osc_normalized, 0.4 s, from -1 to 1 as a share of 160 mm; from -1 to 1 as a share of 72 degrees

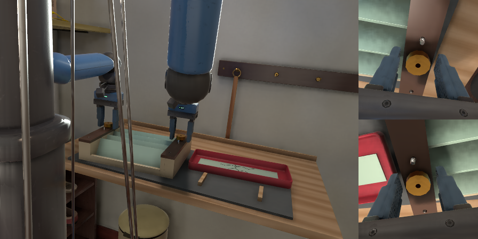R 473 -149 95, 0 0 -100, 8 100 0, 50. L 494 129 95, 0 0 -100, 8 100 0, 50. Base. Camera -401 -285 390, 95 16 -26, 19 -98 9

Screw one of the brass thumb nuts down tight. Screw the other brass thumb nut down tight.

[0.001, 0.000, 0.000, 0.000, 0.000, 0.000, 0.74, 0.001, 0.000, 0.003, 0.000, 0.000, 0.000, 0.75, 0.000, 0.000, 0.000]
